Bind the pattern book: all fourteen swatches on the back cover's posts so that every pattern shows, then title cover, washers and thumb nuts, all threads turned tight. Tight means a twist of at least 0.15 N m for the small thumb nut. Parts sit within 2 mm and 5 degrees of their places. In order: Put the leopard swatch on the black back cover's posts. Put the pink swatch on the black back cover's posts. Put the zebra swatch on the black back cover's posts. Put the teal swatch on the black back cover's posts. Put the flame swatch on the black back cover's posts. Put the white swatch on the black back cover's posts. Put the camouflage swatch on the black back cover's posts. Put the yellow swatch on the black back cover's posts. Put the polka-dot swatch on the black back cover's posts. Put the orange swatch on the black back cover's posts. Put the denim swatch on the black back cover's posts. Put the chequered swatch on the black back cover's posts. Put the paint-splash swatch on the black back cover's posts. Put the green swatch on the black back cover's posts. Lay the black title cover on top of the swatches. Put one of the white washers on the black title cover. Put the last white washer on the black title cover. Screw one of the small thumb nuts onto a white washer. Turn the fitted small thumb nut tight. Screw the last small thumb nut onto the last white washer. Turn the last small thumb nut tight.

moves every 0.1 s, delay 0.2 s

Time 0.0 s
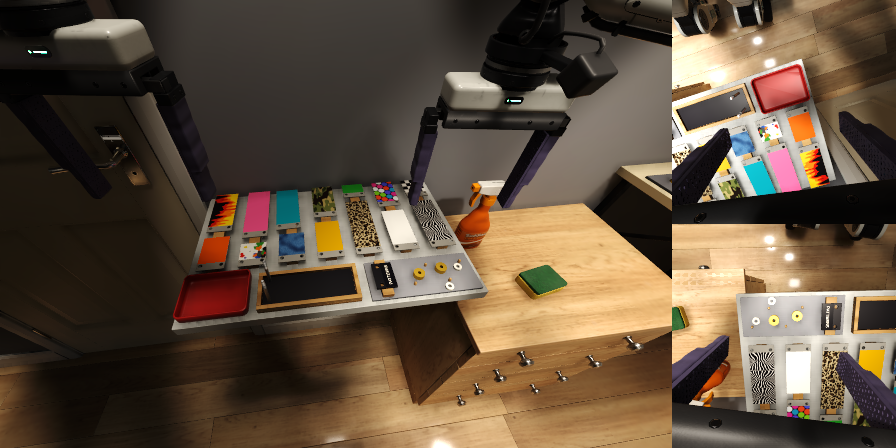C546 R548572329500600500400500504128e605517281 L443558316500600500400500504128e386502269 E502546

hold
B500500503
B499500511
B498500522
B497500533
R499500500 L499500499 B496500543
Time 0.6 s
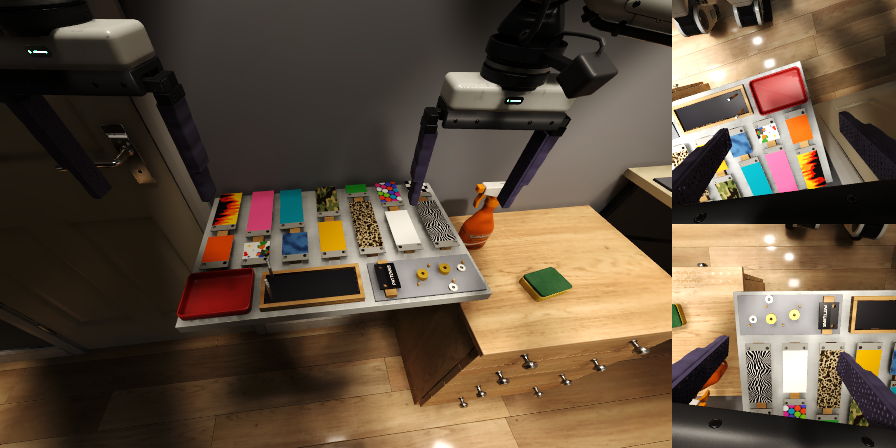C546 R548572329500600500400500504128e605517281 L443558316500600500400500504128e386502269 E502546

B495500552
R499500500 L499500500 B495500560
L499500500 B494499566
R499500500 B493499571
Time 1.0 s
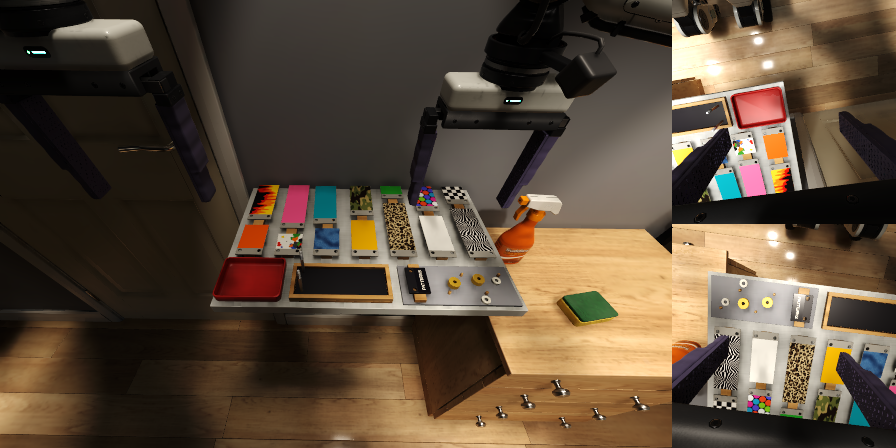C546 R548572329500600500400500504128e607517279 L443558316500600500400500504128e387502272 E502546

B493500574
R499499500 B494500576
L499500500 B494499576
B493499574
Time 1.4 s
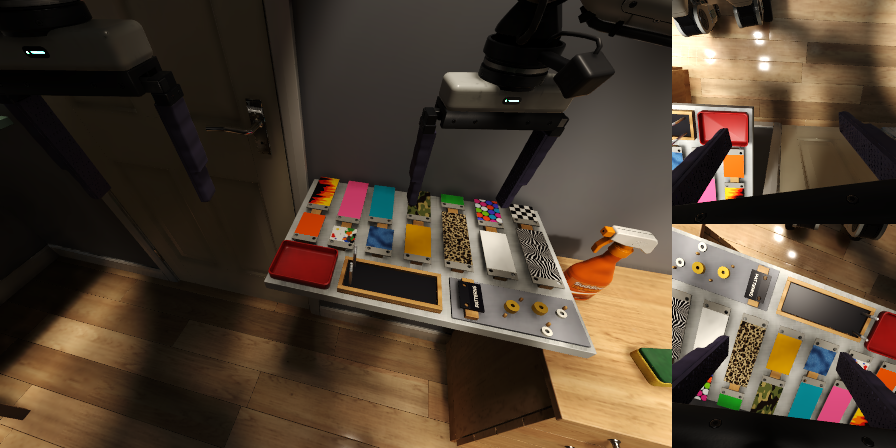C546 R547572329500600500400500505128e605517282 L443558316500600500400500504128e386503269 E502546

B493500571
B494500566
B495500560
R501501500 B495500553
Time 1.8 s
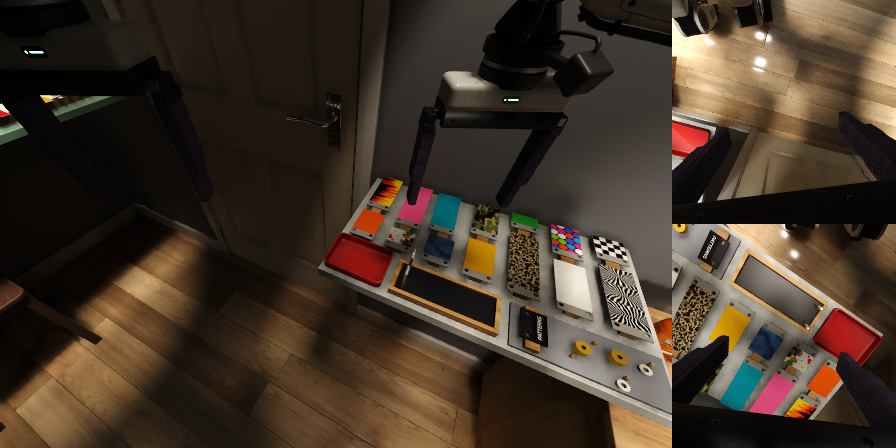C546 R547572329500600500400500504128e605517282 L442558316500600500400500504128e386503269 E502546

L501500500 B496500544
R501500499 B497499534
B498499524
L502500501 B499500513
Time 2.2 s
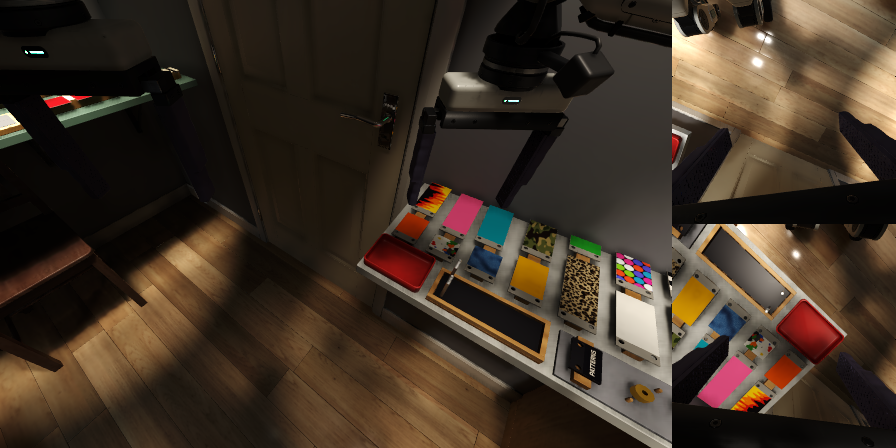C546 R548572329500600500400500504128e605517282 L443558316500600500400500504128e386503269 E502546

R501500500
hold
hold
hold
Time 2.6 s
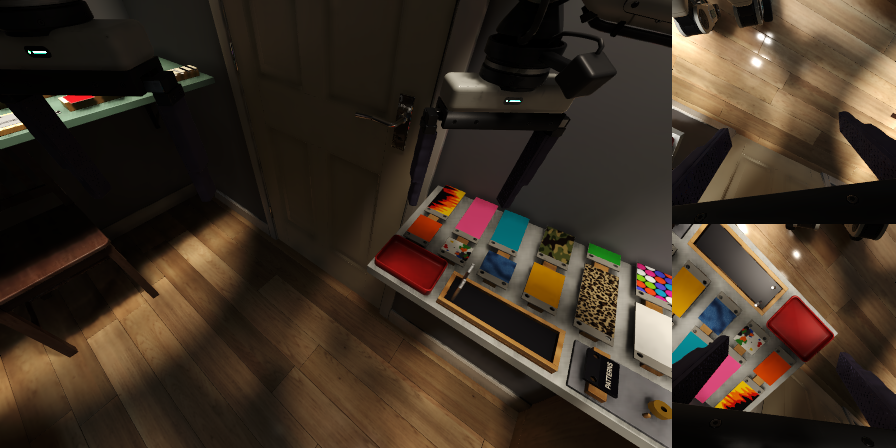C546 R548572329500600500400500504128e605517281 L443558316500600500400500504128e386502269 E502546

hold
E499500
E484500
E456500
E423500
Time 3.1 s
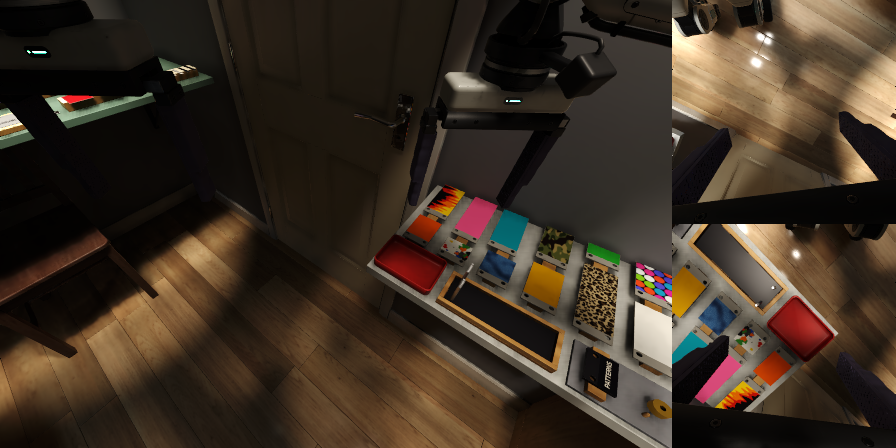C546 R546572329500600500400500503128e604517283 L441558315500600500400500503128e385502267 E501546

E395500
E382500
E386500
E408500
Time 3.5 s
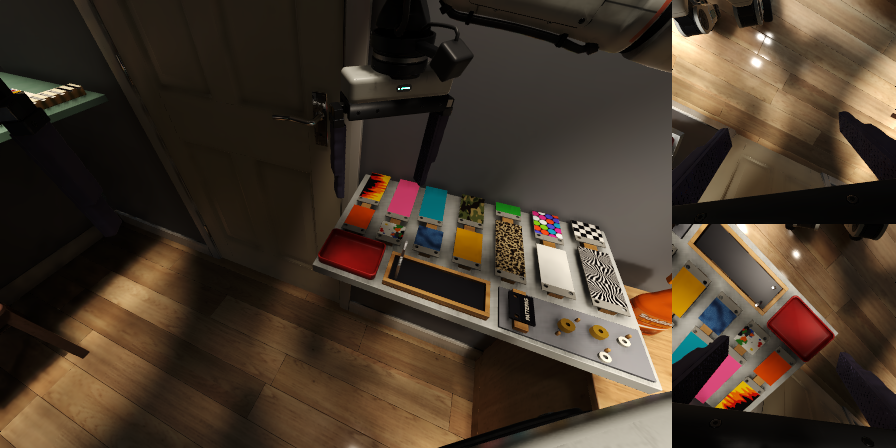C546 R504572339500600500407500464128e575517319 L413558286500600500407500464128e380502219 E479546

E442500
hold
hold
hold
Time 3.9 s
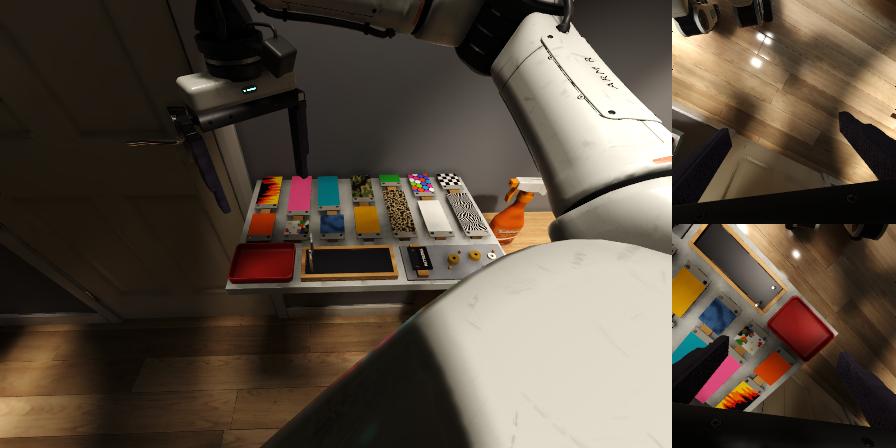C546 R469572335500600500423500436128e543517339 L399558255500600500423500436128e389502181 E460546

hold
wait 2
R509501501500502500460
R521503502500506500460
R535505504500509500460
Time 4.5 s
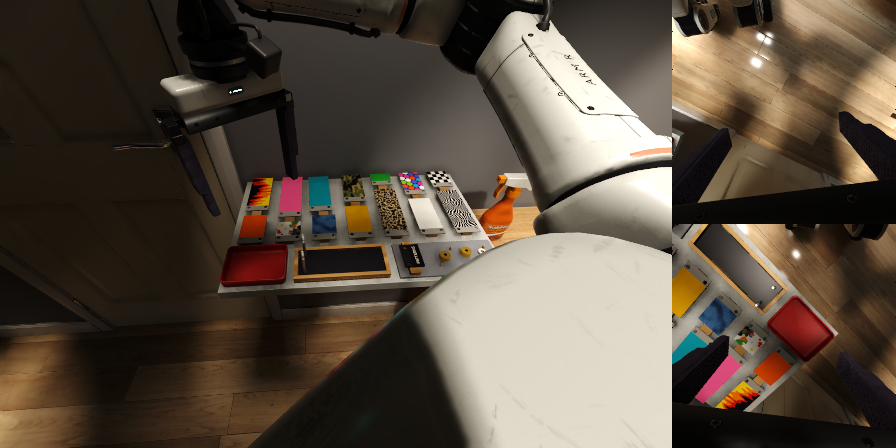C546 R469572335500600500424500436128e544517339 L399558254500600500424500435128e390502181 E460546

R546507505500512500500
R553508506500514500460
R555508506499515499469
R555508506499515499500
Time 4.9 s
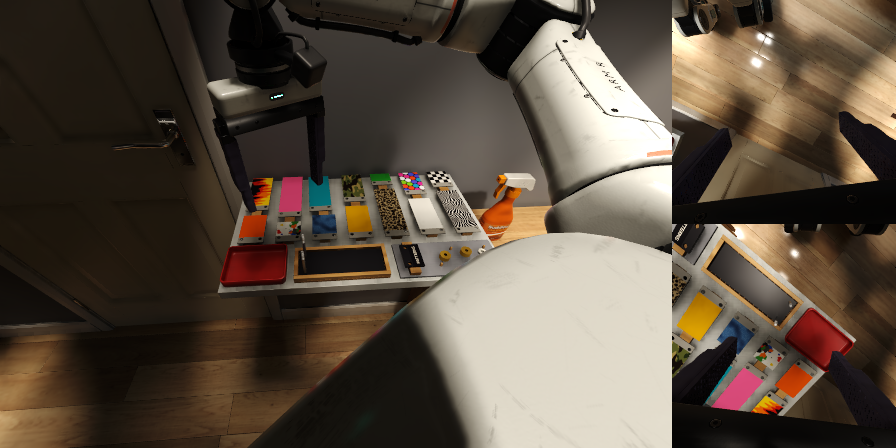C546 R486575336499600501414500449089e563521339 L399558254500600500424500435128e390502181 E460546

R555508506499514499500
R555508506500514499500
R555508506500515499500
R553508506500514499500
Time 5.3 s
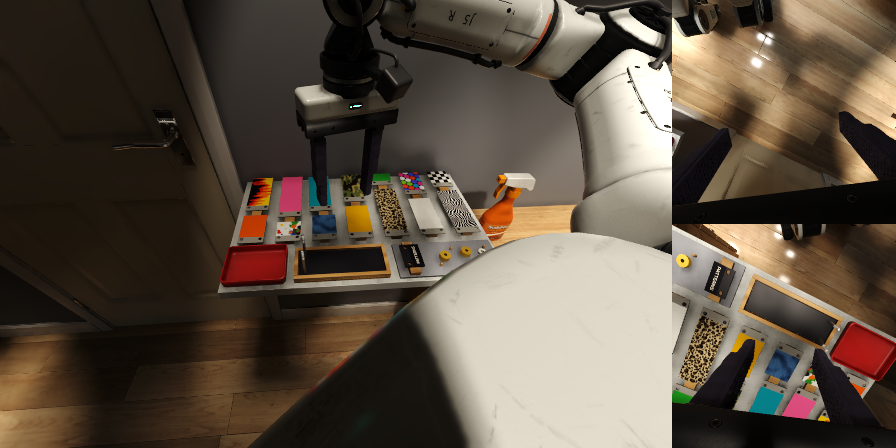C546 R510578339499600500405499469068e587529333 L399558254500600500424500435128e390502181 E460546

R549508505499513499500
R538506504499510499500
R525504503500507499500
R513502501
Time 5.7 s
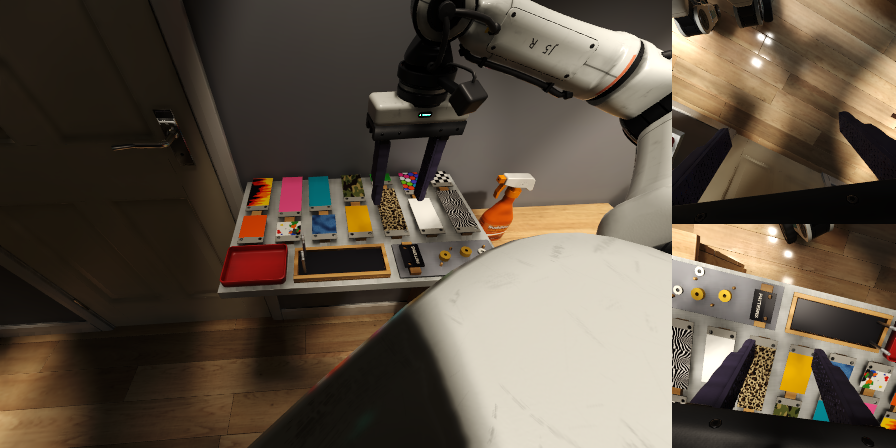C546 R533582342499600500401499490068e603537321 L399558254500600500424500435128e390503181 E460546

hold
hold
hold
R498506506
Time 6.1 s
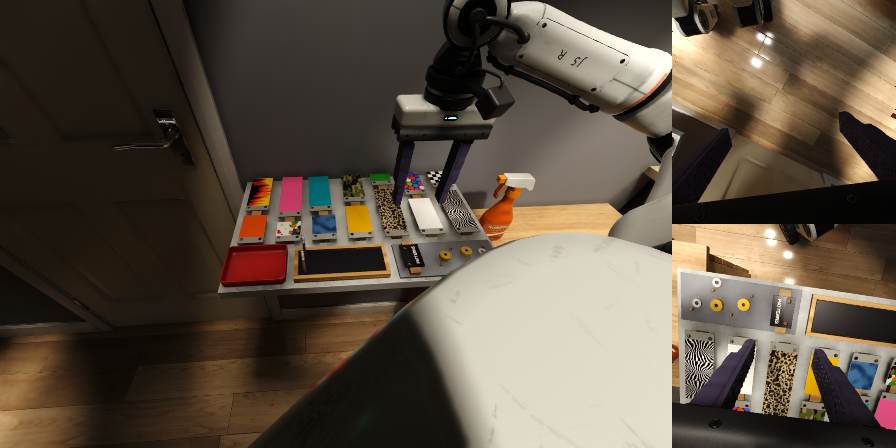C546 R538582342500600500400500494068e606538319 L399558254500600500424500435128e390502181 E460546

R497514512
R496525519
R495534524
R496540521
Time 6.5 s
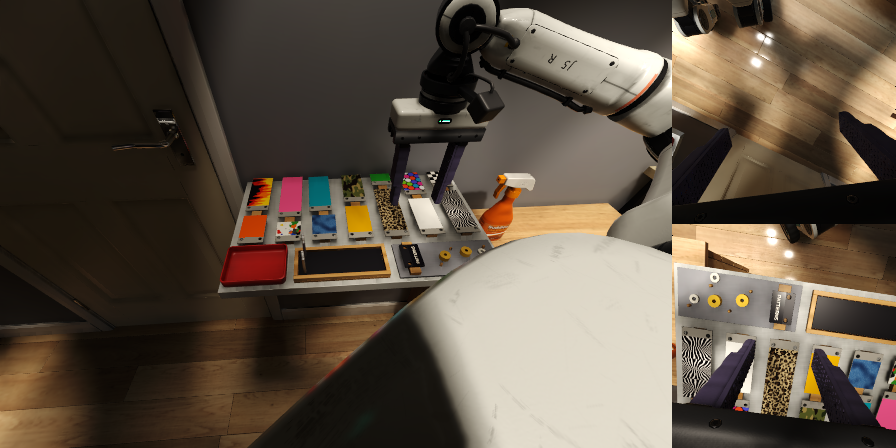C546 R537587346500600500400500494068e604538320 L399558254500600500424500435128e390502181 E460546

R497542514
R499533506
R500522502
R500511500
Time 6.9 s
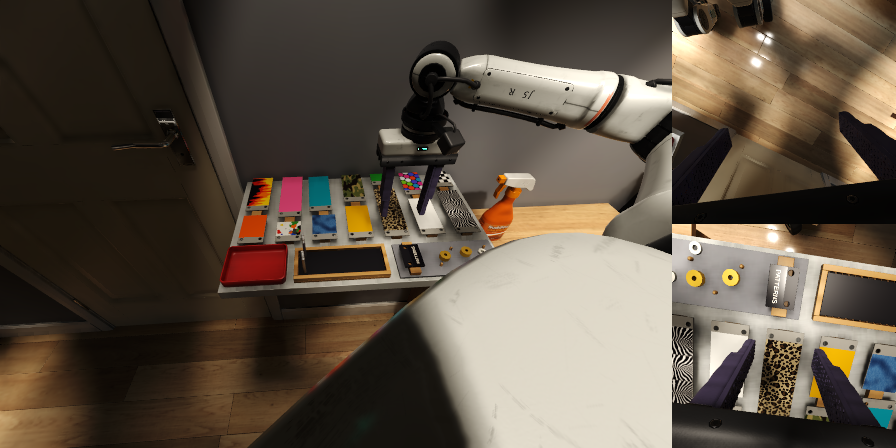C546 R535604353501600499400501494068e603539322 L399558254500600500424500435128e390502181 E460546

hold
R500500500
hold
hold
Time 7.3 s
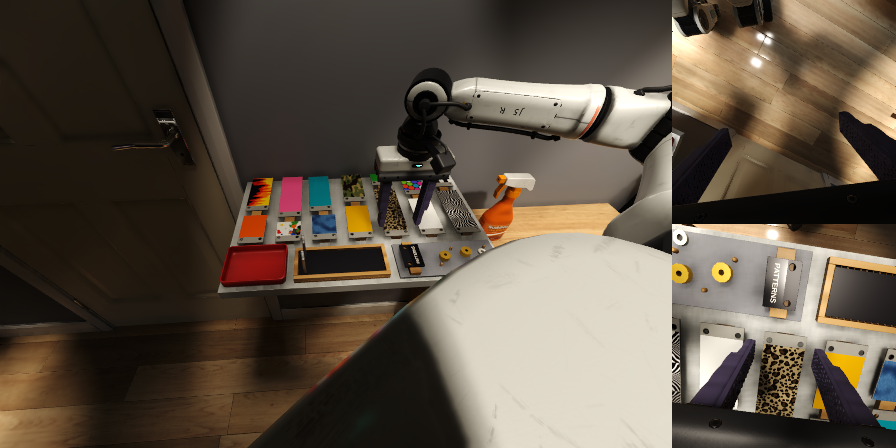C546 R535609353500600500400500494068e603539321 L399558254500600500424500435128e390502181 E460546

R500509500
R500517500
R500516500
R500511500
R500506500
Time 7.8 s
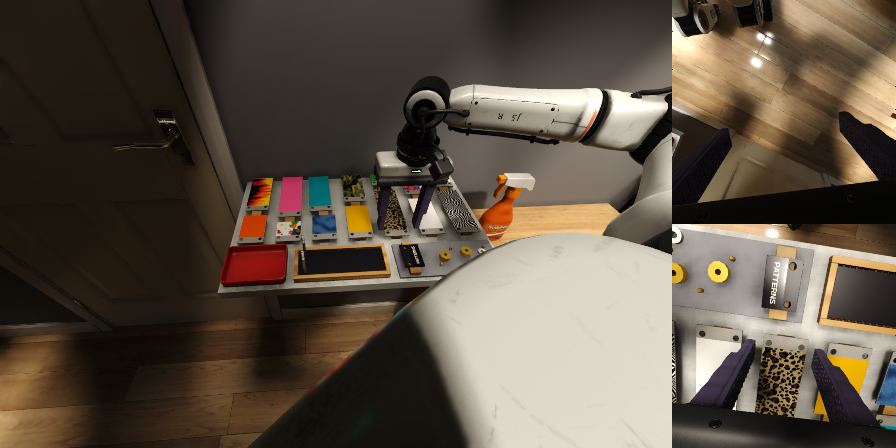C546 R535613354500600500400500494068e603540322 L399558254500600500424500435128e390502181 E460546

R500502500
hold
R500500500500500500476
hold
hold
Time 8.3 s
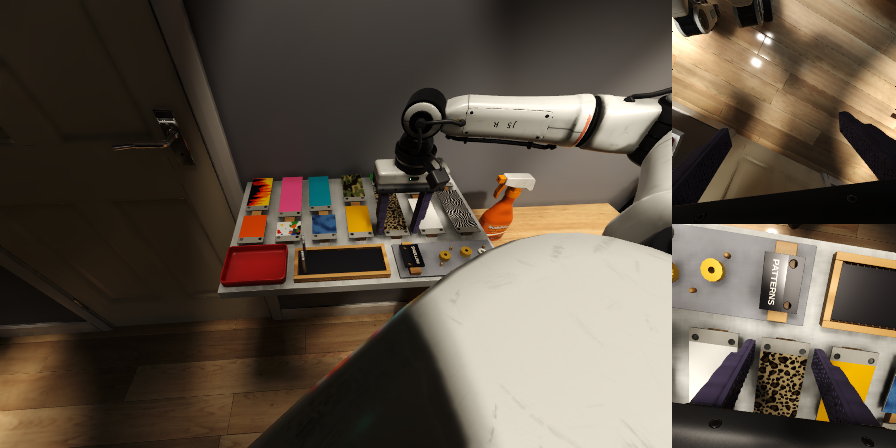C546 R535615354500600500400500494068e603540322 L399558254500600500424500435128e390502181 E460546

hold
hold
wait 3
R500492500
R499483499500502500500
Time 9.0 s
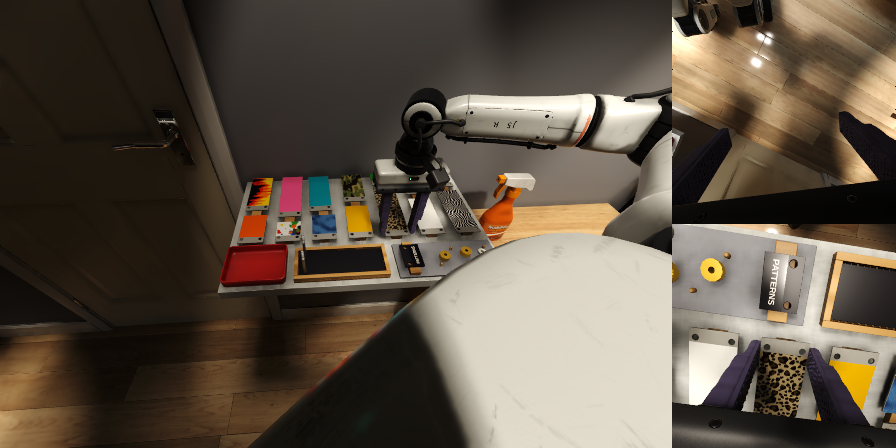C546 R535615354500600500400500494055e603540322 L399558254500600500424500435128e390502181 E460546

R492477496500511500500
R485473493500521500500
R480471491500528500500
R477472488499531500500
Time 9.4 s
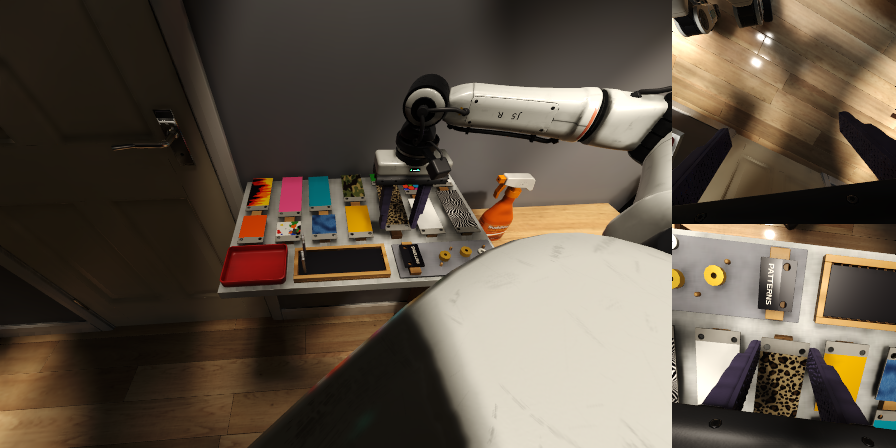C546 R533607352500600500400500506055e601539323 L399558254500600500424500435128e390502181 E460546

R473479487499532500500
R469487485500532500500
R465493484500532500500e473490517
R463498483500532500500e470489517
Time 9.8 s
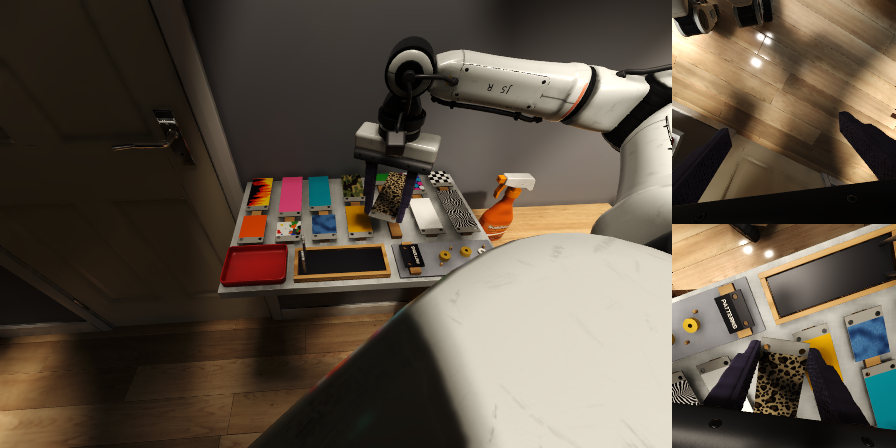C546 R522597347500600500414500551055e592536330 L399558254500600500424500435128e390502181 E460546

R463501482500532501500
R463502481500532501500
R462501481500532501500
R463501483500531501500
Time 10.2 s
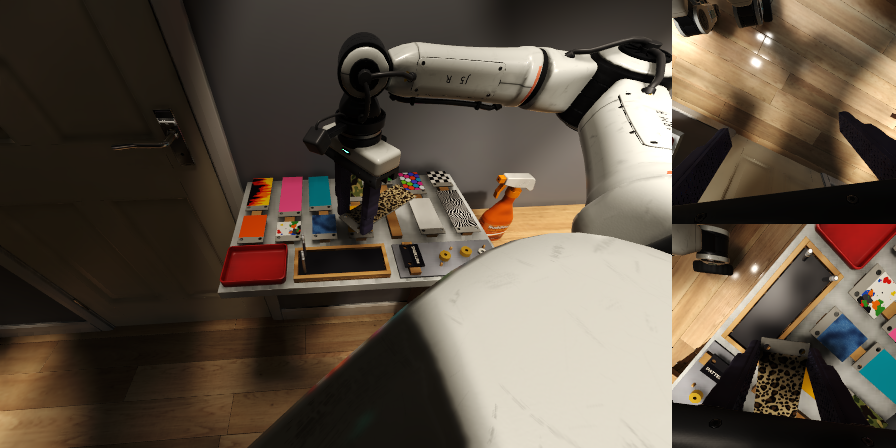C546 R503596338501600500454500589055e578532337 L399558254500600500424500435128e390502181 E460546

R470501486500525501500
R479500489500518501500
R490500494500510500500
R497500499
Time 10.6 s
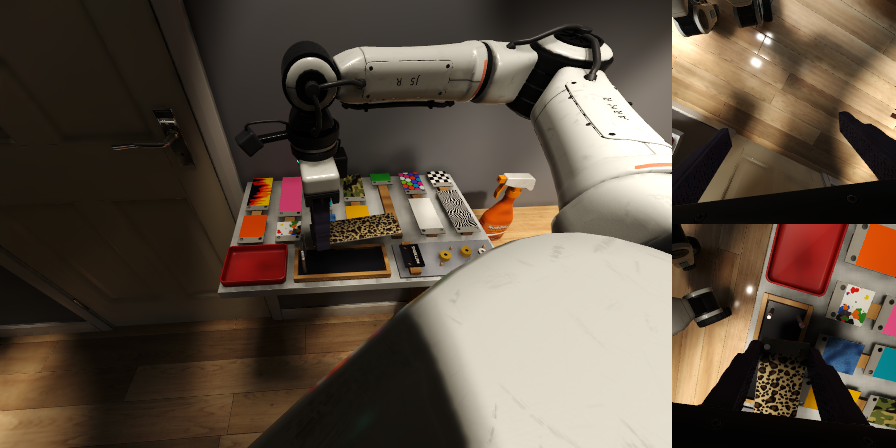C546 R490596332500600500491500600055e564531341 L399558254500600500424500435128e390502181 E460546

hold
hold
R496502500
R492505499
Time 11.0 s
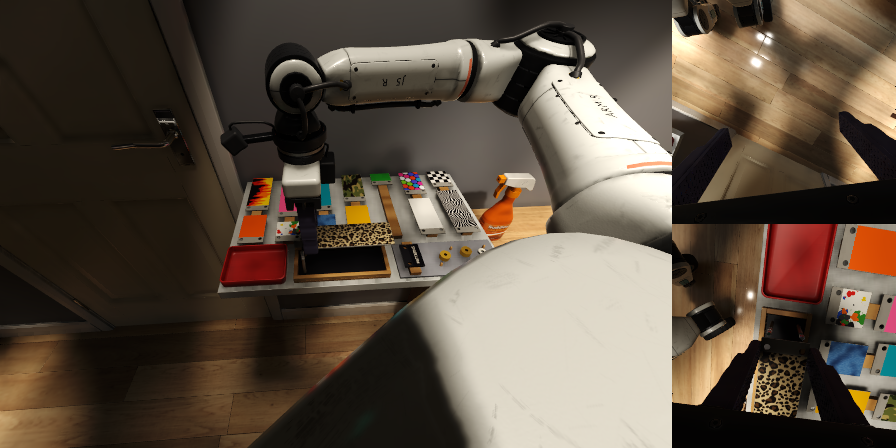C546 R489596331501600500494500600055e563530341 L399558254500600500424500435128e390502181 E460546

R493505499
R495504500500500501500
R498504500
R500505500
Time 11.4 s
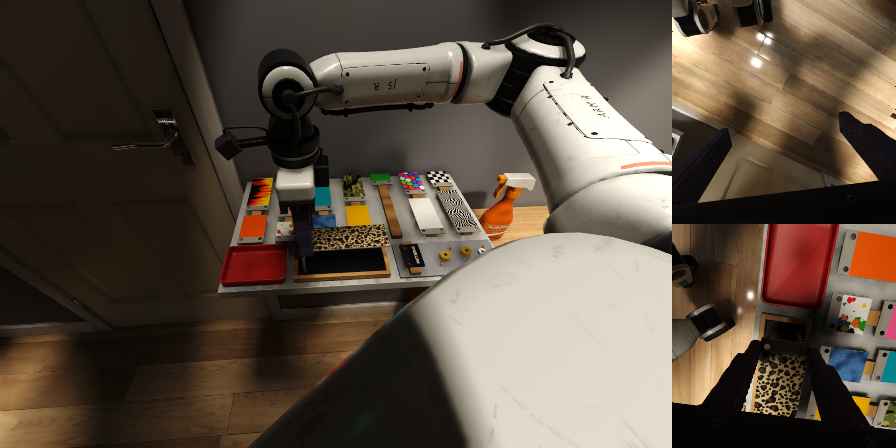C546 R486598331501600500494500600055e561531342 L399558254500600500424500435128e390502181 E460546

R500505500e501499500
R500506500e500499500
R500513500e499502500
R500522500e499508501
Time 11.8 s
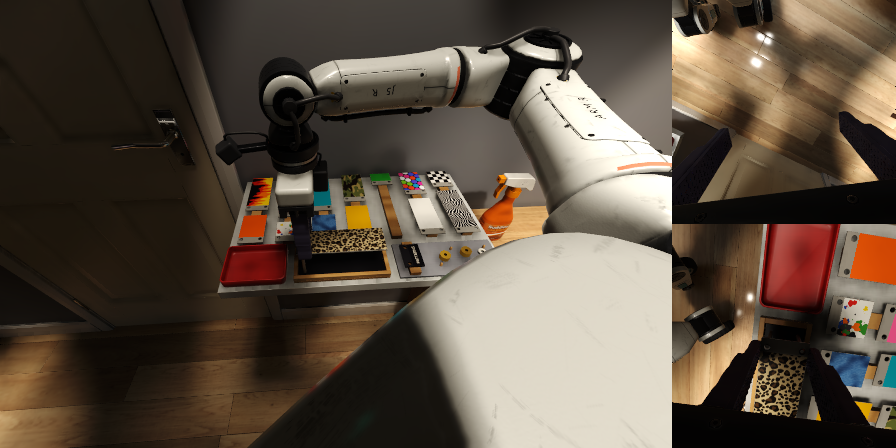C546 R486601331500600500494500600055e561531342 L399558254500600500424500435128e390502181 E460546

R500525500
R500524500
R500519500
R500512500500500500513
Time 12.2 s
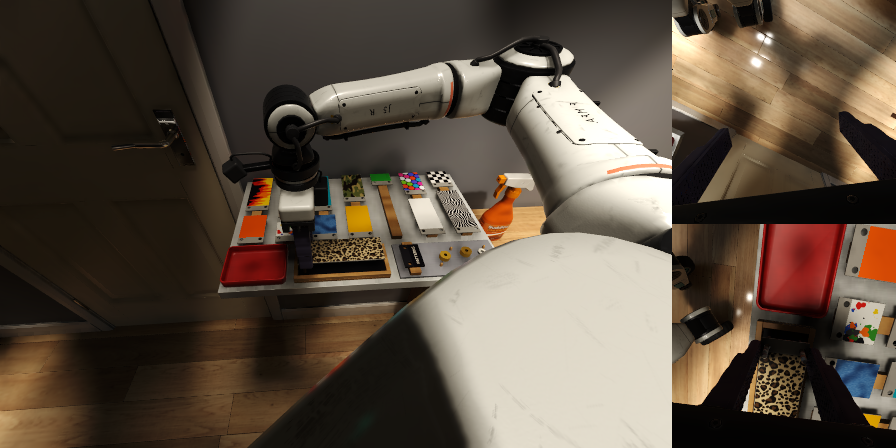C546 R486611331500600500494500600055e560536342 L399558254500600500424500435128e390502181 E460546

R500505500
hold
hold
hold
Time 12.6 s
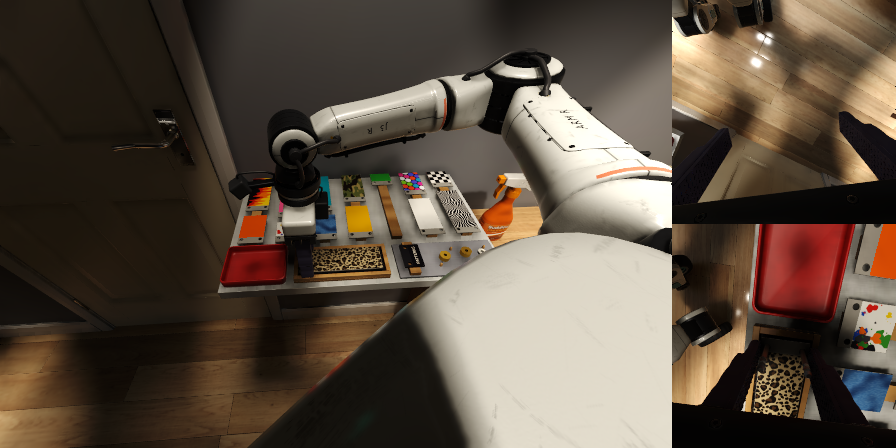C546 R486614331500600500494500600063e560537342 L399558254500600500424500435128e390502181 E460546

hold
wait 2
R500490500500497500500
R500480500500492500500
R500473500500485500500
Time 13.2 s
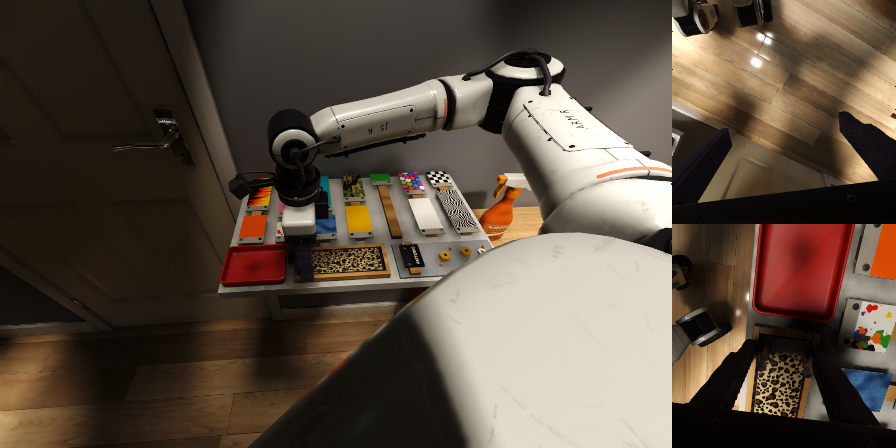C546 R486613331500600500492500600068e560536342 L399558254500600500424500435128e390502181 E460546

R500470500500480500495
R499468502500477500500
R498470506500475499500
R493481519500471499500e493492500
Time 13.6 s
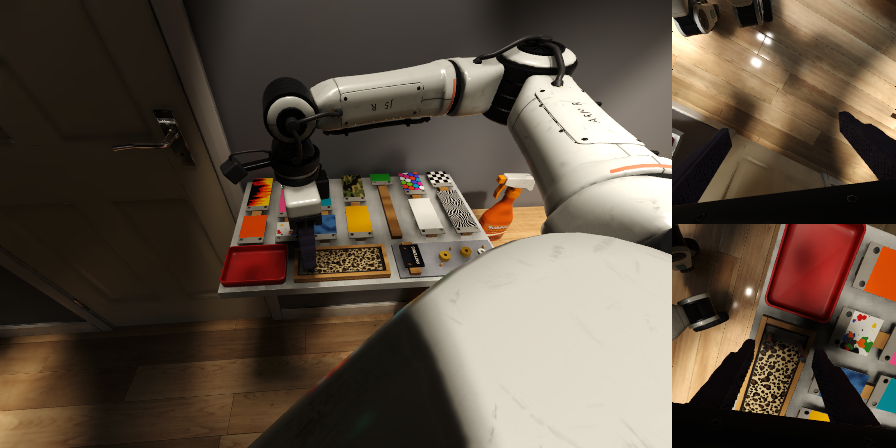C546 R486601331500600500469500595068e561532342 L399558254500600500424500435128e390502181 E460546

R487493534500469500500e489498501
R485501542500468500500e484502502
R484504545500466500500e481503502
R484506544500466500500e481503501
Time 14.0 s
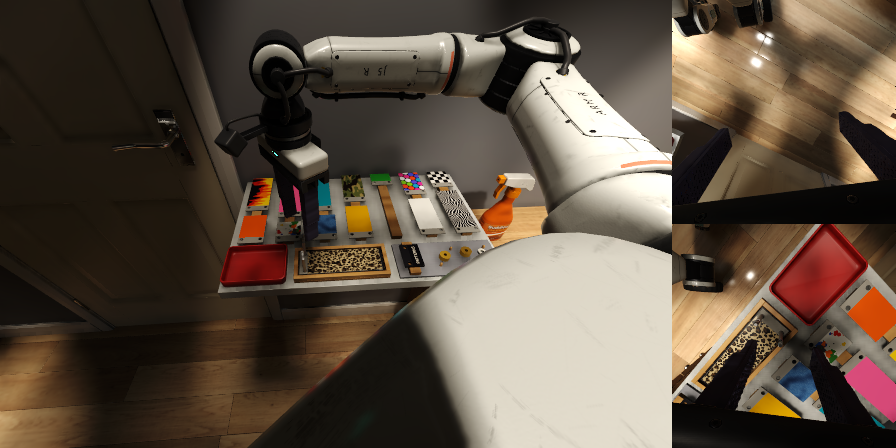C546 R482594342500600500430500572063e556530342 L399558254500600500424500435128e390502181 E460546

R485509542501467500500
R487518537501467501500
R489527531501468501500
R492528522501475500500
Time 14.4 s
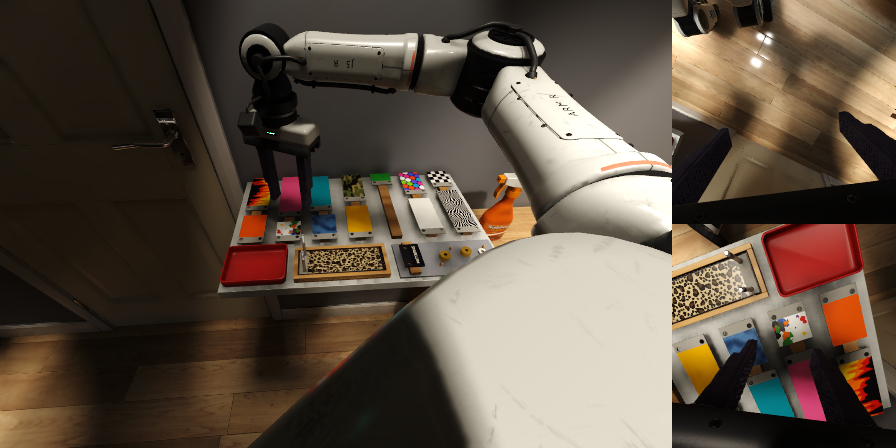C546 R475599363500600499402500521063e547533343 L399558254500600500424500435128e390502181 E460546

R495523513501483500500
R498513506502491501500
hold
hold
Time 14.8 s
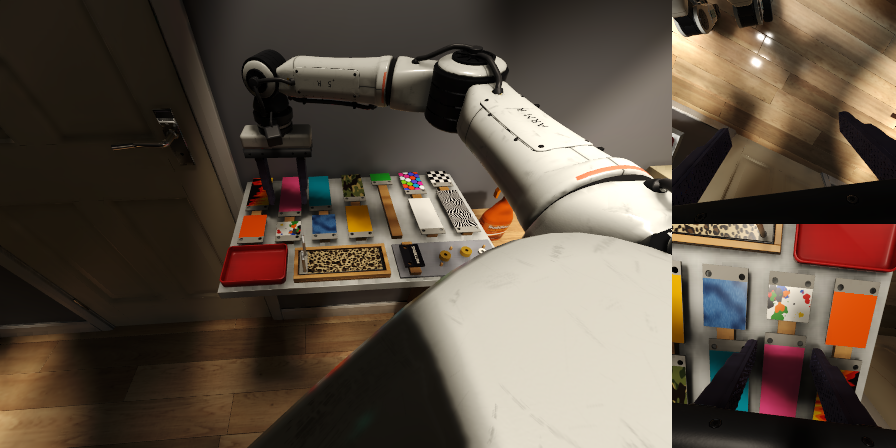C546 R473608369500600499400500494063e543537342 L399558254500600500424500435128e390502181 E460546

hold
R499509500500501500500
R500517499
R500517499
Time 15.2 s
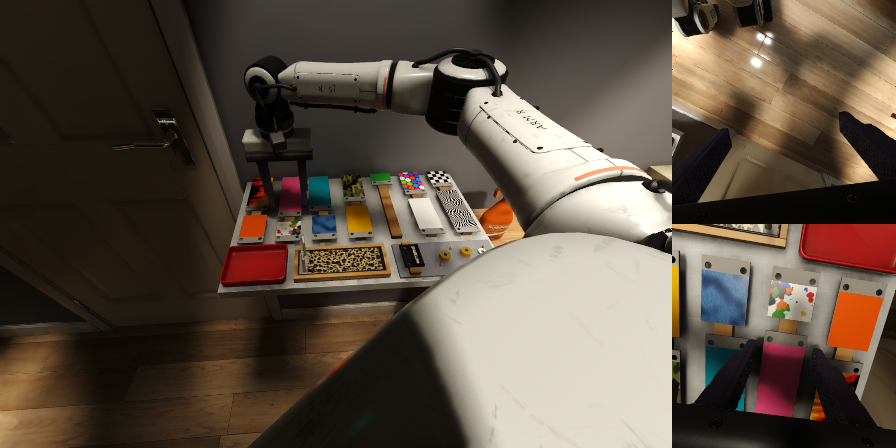C546 R472609369500600500400500494063e543538343 L399558254500600500424500435128e390502181 E460546

R500512500
R500506500
hold
hold
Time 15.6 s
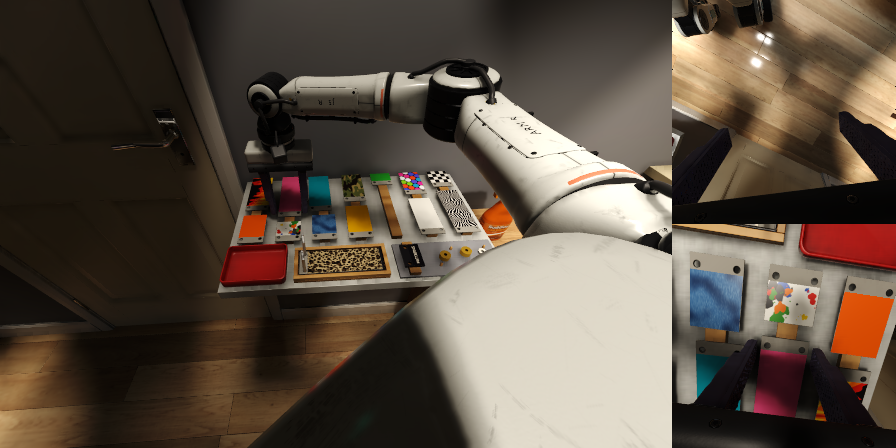C546 R472615369500600500400500494063e542540343 L399558254500600500424500435128e390502181 E460546

R500500500500500500481
hold
hold
hold
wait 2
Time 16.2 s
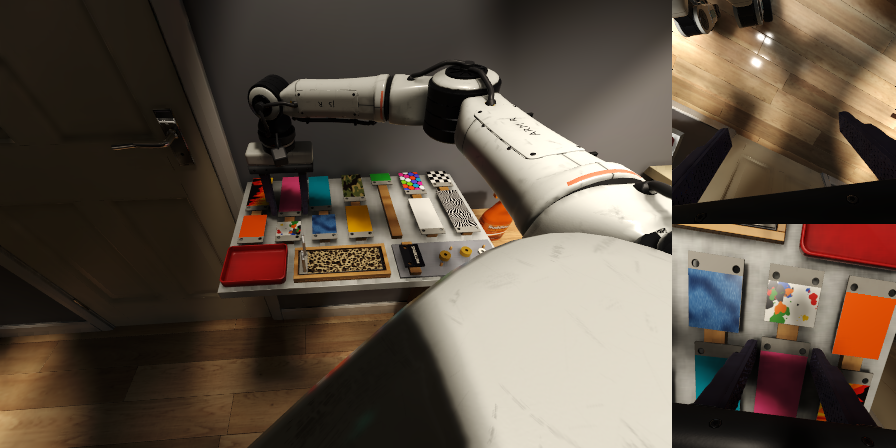C546 R473615369500600500400500494056e543540343 L399558254500600500424500435128e390502181 E460546

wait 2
R500492500
R500484499500502500500
R502476495500512500500
R504472491500522500500
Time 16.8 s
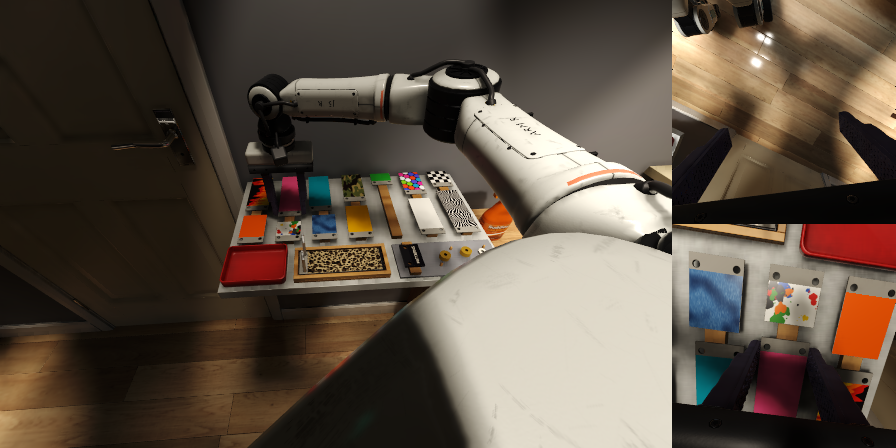C546 R472613369500600500400500495055e543539343 L399558254500600500424500435128e390502181 E460546

R506471487500528500500
R507473484499530500500
R509480480499531500500e513486499
R511487476499531499500e514489499
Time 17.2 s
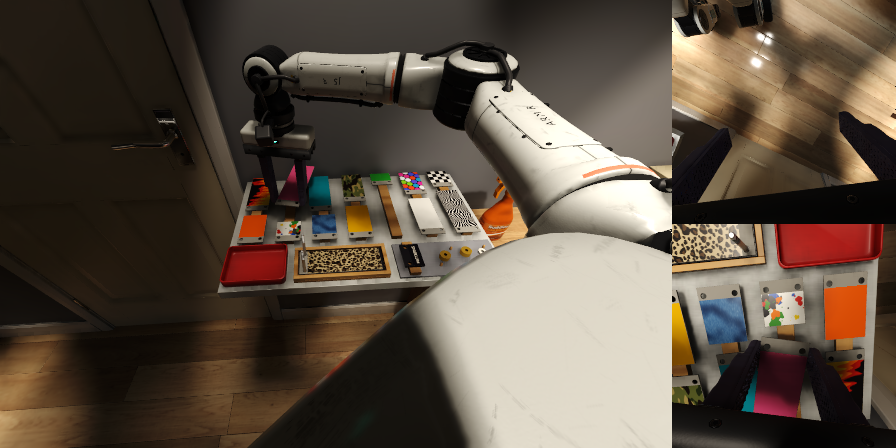C546 R475600364499600500406499535055e547534343 L399558254500600500424500435128e390502181 E460546

R512492472499531499500
R514497470500532500500
R515501468500532500500
R514501467499532500500
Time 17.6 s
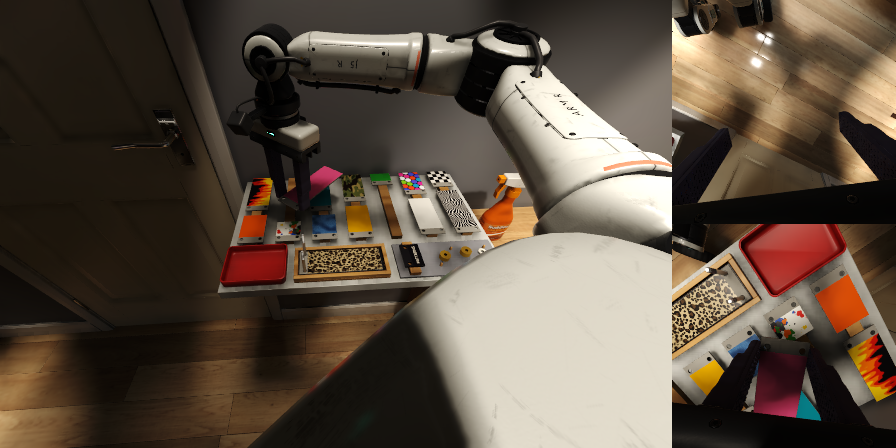C546 R480596351500600501434499575055e555531342 L399558254500600500424500435128e390502181 E460546

R514501467499532500500
R514501468499531500500
R512501473499526500500
R509501480499519499500
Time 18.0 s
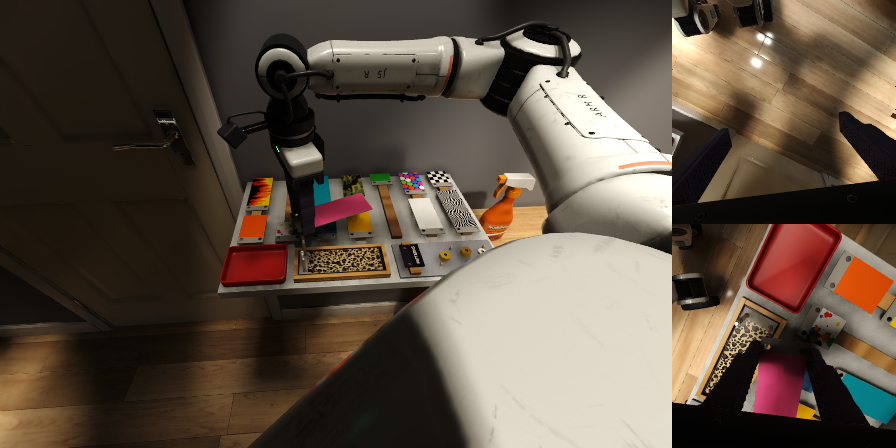C546 R486596339500600501471499596055e562531341 L399558254500600500424500435128e390502181 E460546

R505500489499511499500
hold
hold
hold
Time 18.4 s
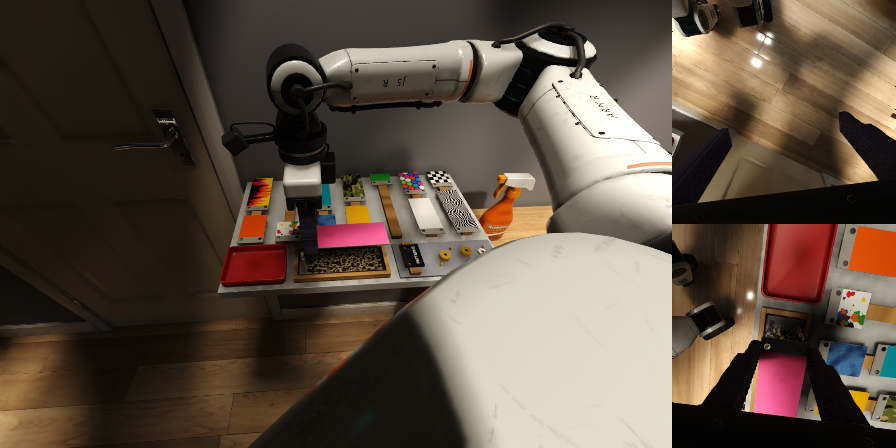C546 R489596331500600500495500600055e564531341 L399558254500600500424500435128e390502181 E460546

R495503500
R491505499
R493505499
R496504500
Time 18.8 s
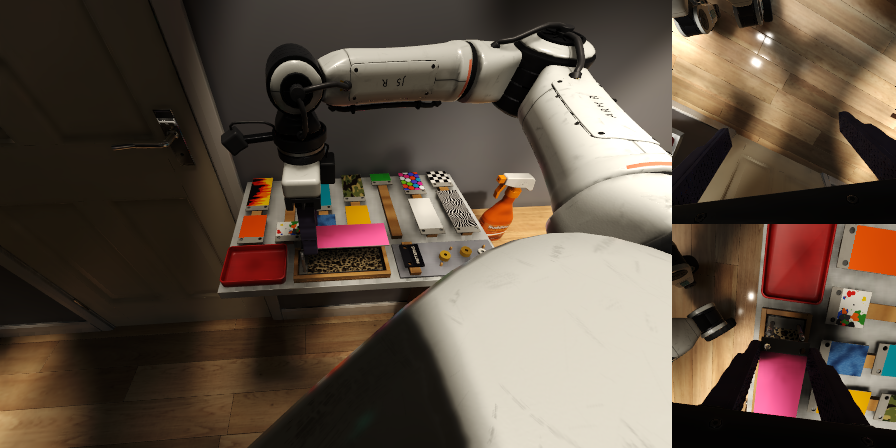C546 R487597331501600500495500600055e561531341 L399558254500600500424500435128e390502181 E460546

R498504500
R499504500
R500505500
R501507500e502500500
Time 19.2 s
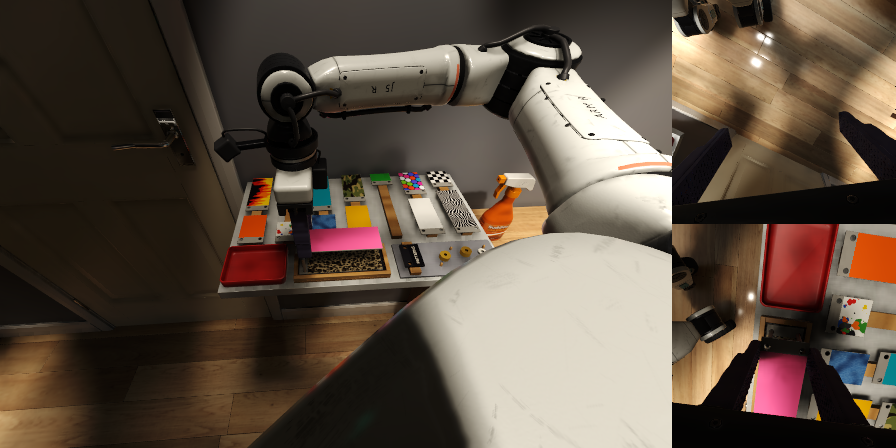C546 R486599331500600500495500600055e560532342 L399558254500600500424500435128e390502181 E460546

R501514500e500501500
R500521500
R500525500
R500524500
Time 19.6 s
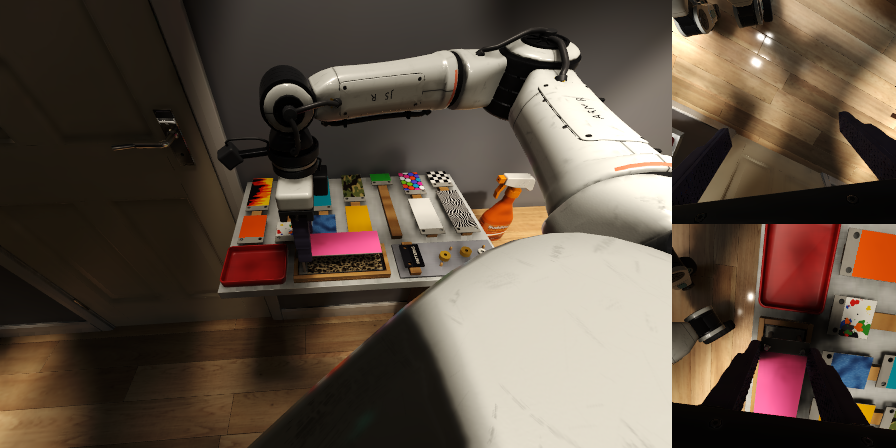C546 R486606331501600500495500600055e560533342 L399558254500600500424500435128e390502181 E460546

R500518500
R500511500500500501513
R500505500
R500501500
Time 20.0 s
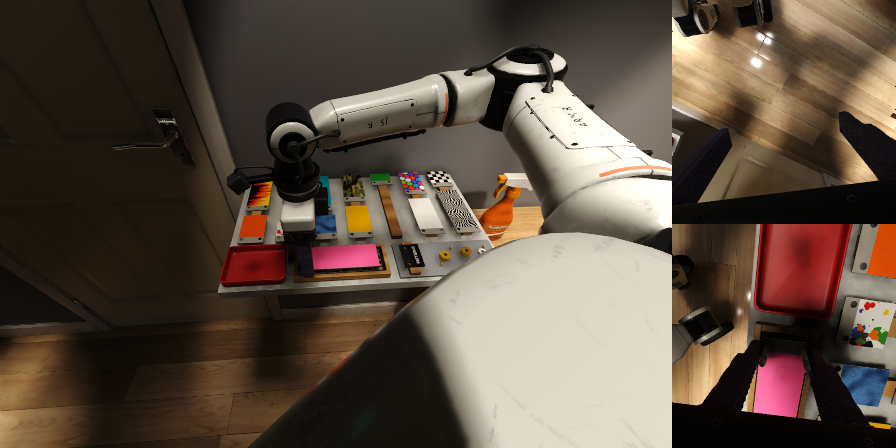C546 R486614331500600500495500600055e560537342 L399558254500600500424500435128e390502181 E460546

hold
hold
R500500500
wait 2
R500490500500498500500
R500479500500495500500
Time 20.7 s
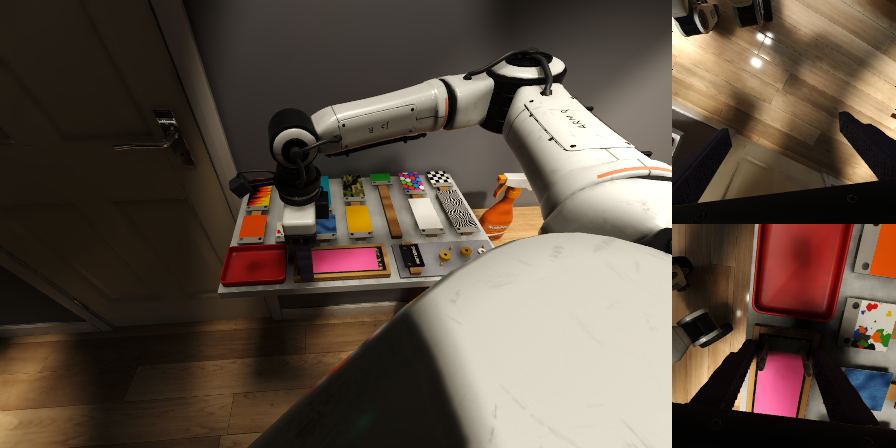C546 R486614331500600500495500600068e560537342 L399558254500600500424500435128e390502181 E460546

R500472500500491500500
R501469500500488499500
R502468501500486500500
R507470502500485500500
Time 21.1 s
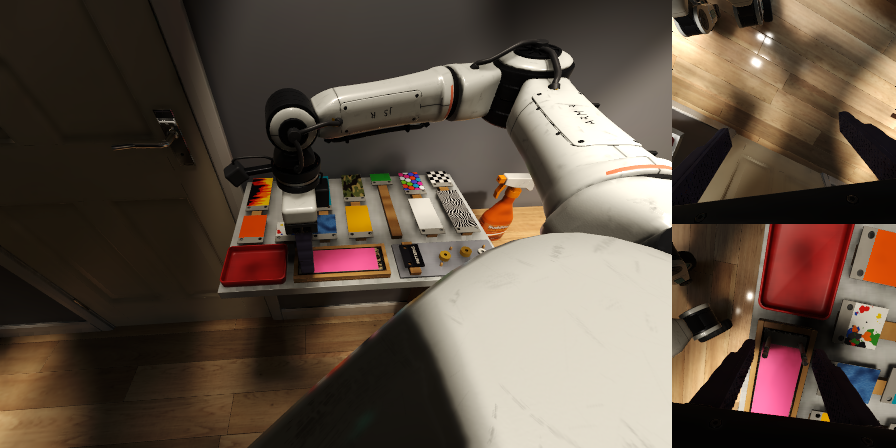C546 R486604331500600500484500599068e561533342 L399558254500600500424500435128e390502181 E460546

R525481507500482499500
R542494512500479500500
R552500515500478500500e554506484
R556501516500477499500e554507479
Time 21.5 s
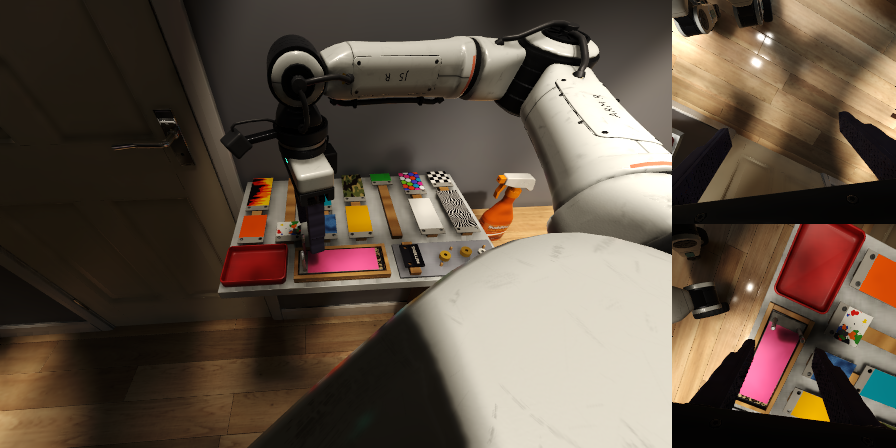C546 R494594333500600500459500591068e572532339 L399558254500600500424500435128e390502181 E460546

R557502515500476499500e552509474
R557502516500477499500
R557502516500477499500
R557502516500476499500
